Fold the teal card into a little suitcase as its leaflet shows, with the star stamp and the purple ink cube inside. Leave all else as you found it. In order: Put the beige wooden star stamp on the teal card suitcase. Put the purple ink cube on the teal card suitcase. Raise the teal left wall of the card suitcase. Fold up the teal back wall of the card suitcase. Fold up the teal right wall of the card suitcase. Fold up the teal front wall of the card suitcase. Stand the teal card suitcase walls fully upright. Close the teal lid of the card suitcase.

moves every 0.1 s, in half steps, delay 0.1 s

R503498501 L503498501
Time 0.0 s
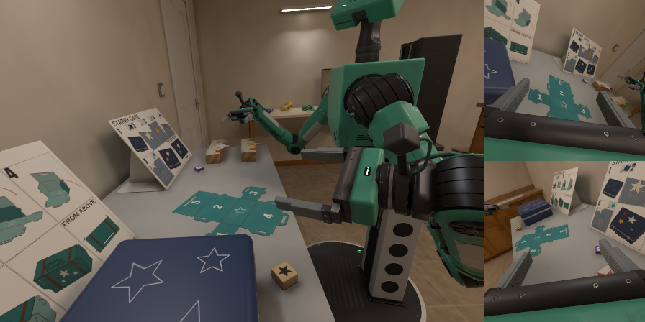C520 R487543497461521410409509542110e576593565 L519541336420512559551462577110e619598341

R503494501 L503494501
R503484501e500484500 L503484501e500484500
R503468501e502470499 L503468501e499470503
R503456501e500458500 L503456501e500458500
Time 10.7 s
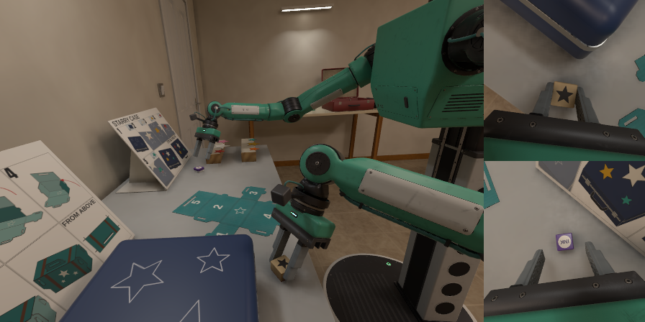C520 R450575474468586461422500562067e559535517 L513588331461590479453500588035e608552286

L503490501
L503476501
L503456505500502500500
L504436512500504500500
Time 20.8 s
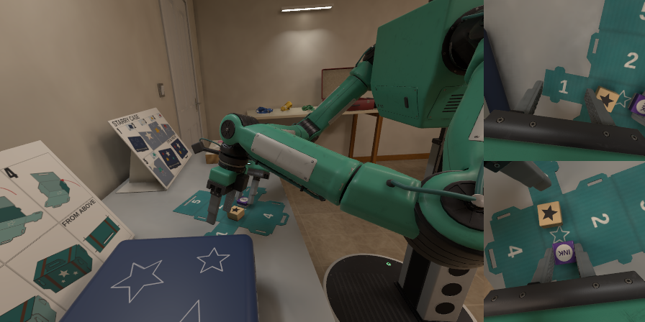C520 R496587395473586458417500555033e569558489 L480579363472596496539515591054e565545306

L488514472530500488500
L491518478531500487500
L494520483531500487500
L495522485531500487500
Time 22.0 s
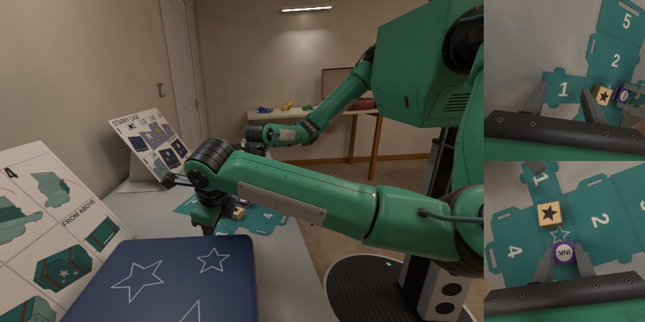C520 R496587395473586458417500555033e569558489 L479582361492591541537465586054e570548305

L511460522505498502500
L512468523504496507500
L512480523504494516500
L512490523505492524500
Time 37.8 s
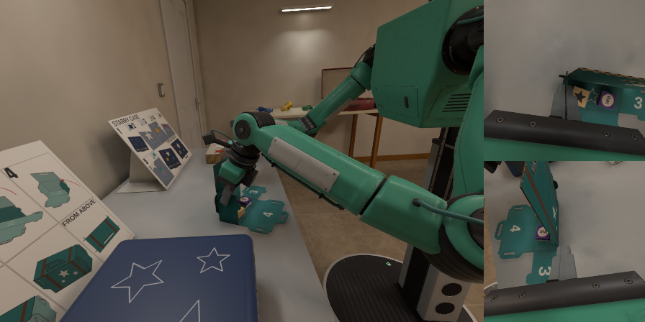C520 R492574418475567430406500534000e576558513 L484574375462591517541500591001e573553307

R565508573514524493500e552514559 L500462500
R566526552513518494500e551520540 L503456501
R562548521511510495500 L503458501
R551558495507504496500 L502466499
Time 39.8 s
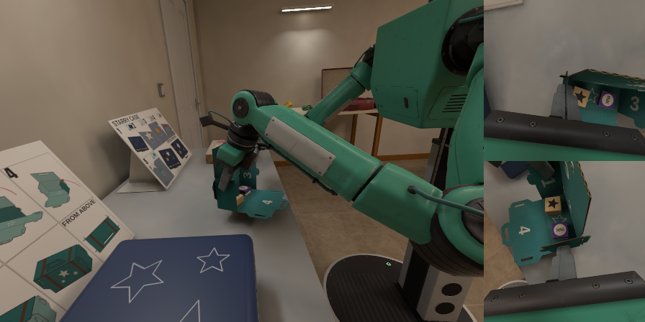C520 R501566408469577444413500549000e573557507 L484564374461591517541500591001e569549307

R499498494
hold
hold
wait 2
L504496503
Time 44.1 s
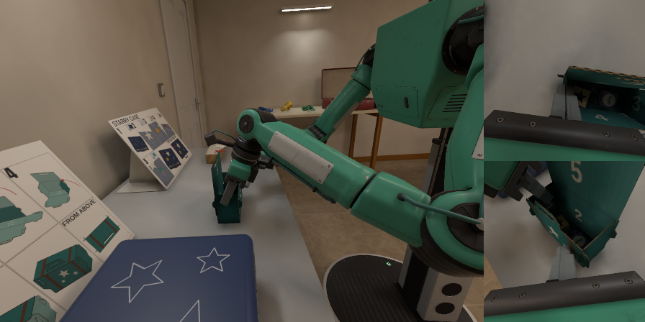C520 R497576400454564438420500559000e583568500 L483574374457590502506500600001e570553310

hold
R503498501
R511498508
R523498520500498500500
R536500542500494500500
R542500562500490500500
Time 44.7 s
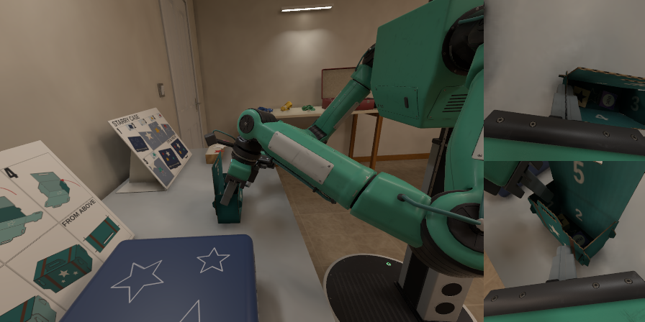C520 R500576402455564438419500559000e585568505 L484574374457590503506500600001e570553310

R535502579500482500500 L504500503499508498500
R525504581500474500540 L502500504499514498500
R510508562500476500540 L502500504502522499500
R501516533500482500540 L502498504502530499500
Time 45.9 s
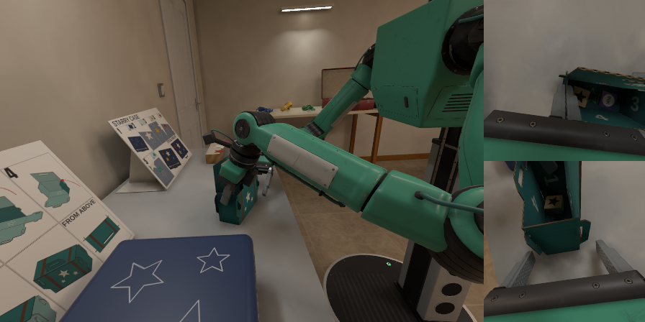C520 R498586405468564430409500541100e582566506 L484574375461591517540500591001e571549304

R495502485
hold
R502498504
R502496504500500500468
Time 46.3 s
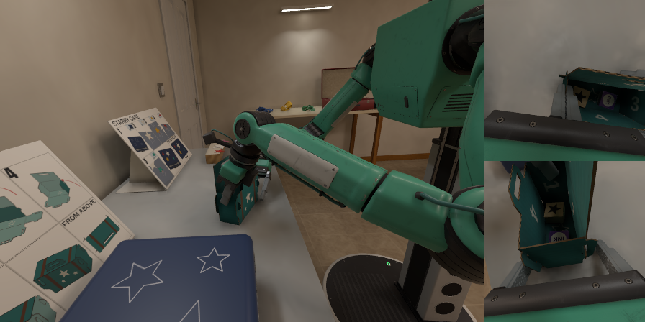C520 R497586401468564430409500541100e581565504 L484574375461591517540500592001e571549304

hold
R503498501
hold
hold
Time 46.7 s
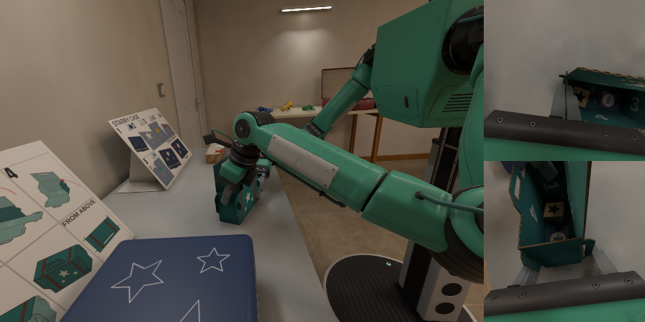C520 R497586402468564430409500541072e581565504 L484574375461591517541500591001e571549304

R503498501498500501495
hold
hold
R503498501500500500500 L501498502500500500517
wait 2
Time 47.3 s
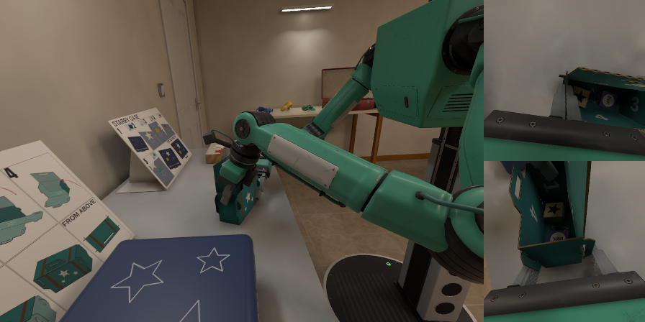C520 R497586402468564430409500541072e581565504 L484574375461591517541500591015e571549304

hold
L503496501
L504482500
L505464502
L508440503
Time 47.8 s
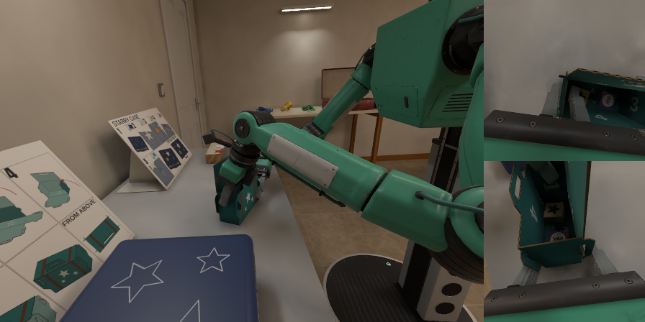C520 R497586401468564430409500541072e581565504 L484572375461591517541500591018e570547304

L509420505
L508402507
L507394514500500500482
L495408522
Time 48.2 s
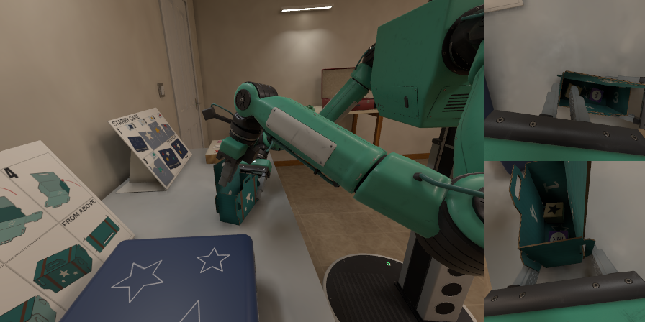C520 R497586401468564430409500541072e581565504 L485555376461591517540500591018e564541304

L481430529e451480540
L459466538
L446498540
L461532528
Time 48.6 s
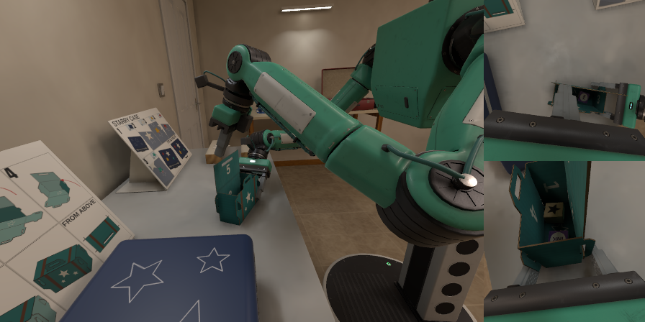C520 R497586402468564430409500541072e581566504 L479543382462591517540500591000e554538313

L487556511
L521556494
L542540481
L552528479
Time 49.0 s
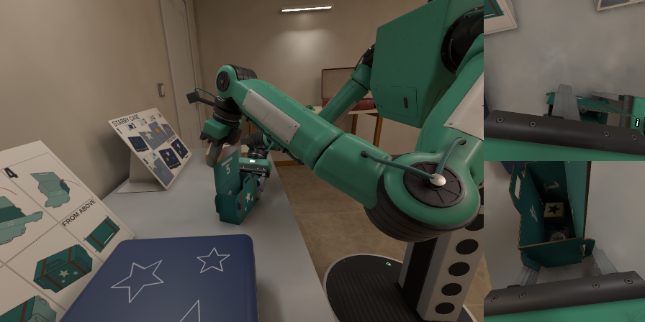C520 R497586402468564430409500541072e581566504 L478554383461591517541500591000e559542311

L556530477
L547534481
L539534485
L530526489
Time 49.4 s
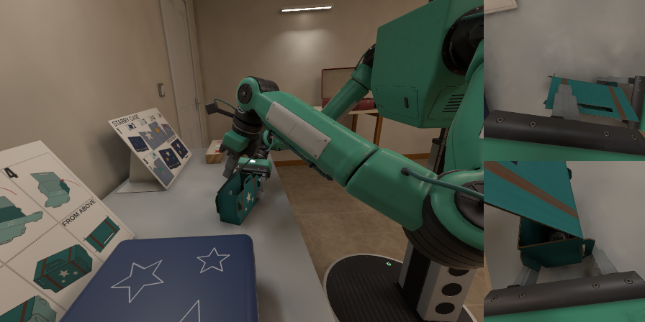C520 R497586401468564430409499541072e581566504 L488560379461590517540500591000e567545304

L523520493e522512491
L515516495
L509516500
L504516500
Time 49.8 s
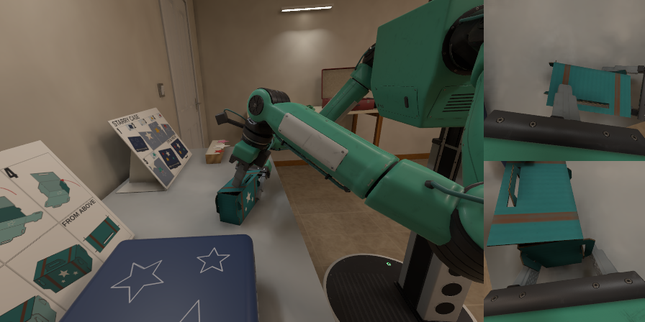C520 R497586402468564430409500541072e581565504 L492565377461591517540500591000e571547302

L504516500
hold
L504504503
hold
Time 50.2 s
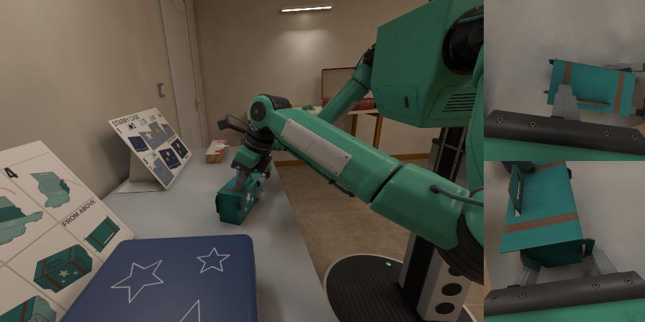C520 R497586402468564430409499541072e581565504 L492567377461590517540500591000e572547302

hold
R501498502499500498526 L503492501
L504476498499500498540
L499450489500500500540
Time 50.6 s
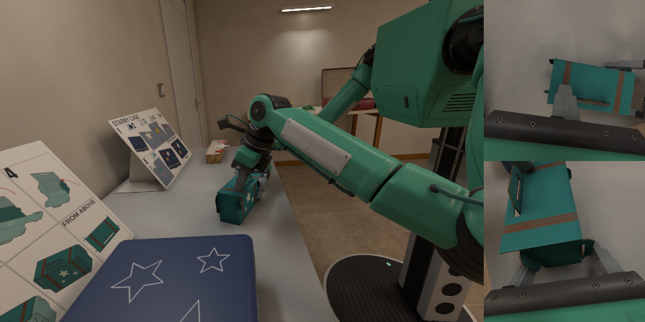C520 R497586402468564430409500541093e581565504 L493566377461591517540500591000e572547302

R504496503 L497432479500500500540
R509490513 L490432458500500500540
R515482526 L482442437500500500538
R526468548 L477448431
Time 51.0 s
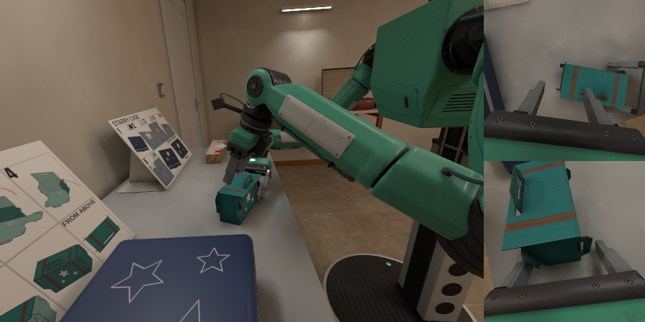C520 R498584404468564430409500541098e582565507 L490552368461591517540500591080e570540297

R534454564502500499500 L479454435
R536436569509500496500 L485464452
R537422562516500492500 L492478470
R535416552521500492500 L496490487
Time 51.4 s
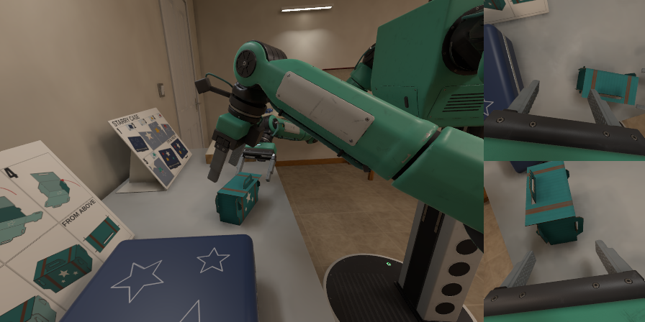C520 R505572418470569434409500542098e583561519 L486545357461591517541500591080e571534292

R531422545522498489500
R523440533516498492500
R516460523511500495500e480480505
R508480512
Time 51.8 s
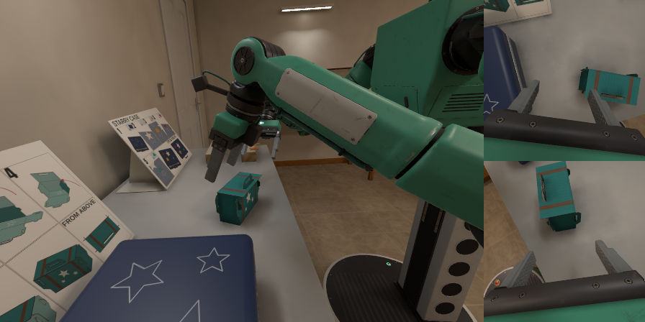C520 R510559425474578443409500541098e577554524 L486545356461591517540500591080e571534291

hold
R503498501 L503496501
hold
hold
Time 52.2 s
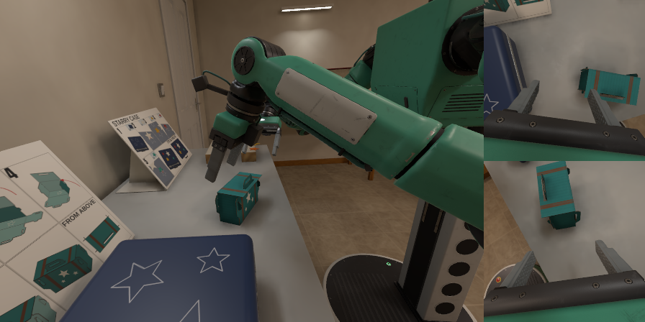C520 R510559425474579444409500541098e577554524 L486544356461591517540500591080e571534291

hold
hold
hold
hold
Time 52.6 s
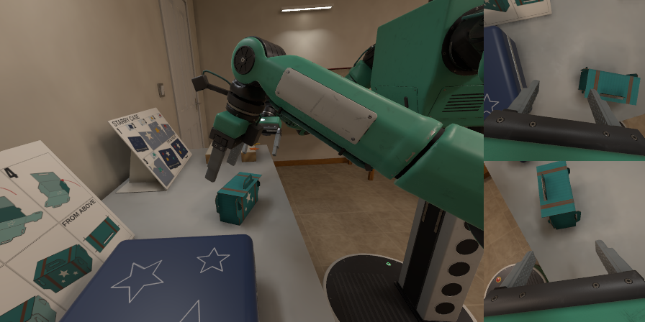C520 R510559425474579444409500541098e577554524 L486544356461591517540500591080e571534291

hold
hold
hold
hold
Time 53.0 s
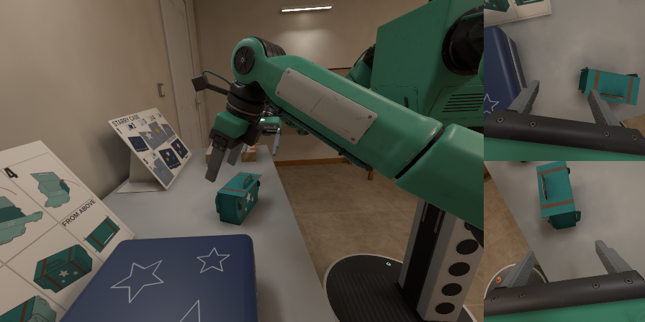C520 R510559425474579444409500541098e577554524 L486544356461591517540500591080e571534291

done
